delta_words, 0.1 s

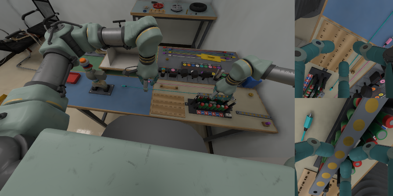R 419 521 316, 5 100 -1, -15 0 -99, 20, tips 0 -24 133, 13 10 130, -11 10 131. L -2 395 314, 0 100 0, -79 0 62, 33, tips 0 24 146, 21 -12 146, -22 -13 147. Base. Camera 616, 0 86 51, 100 0 0

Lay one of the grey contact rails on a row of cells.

R down 9 tipaway 0 close 15t500507497i499495498m502492497 L right 0 close 1t500500500i500500500m501500500 B500500500
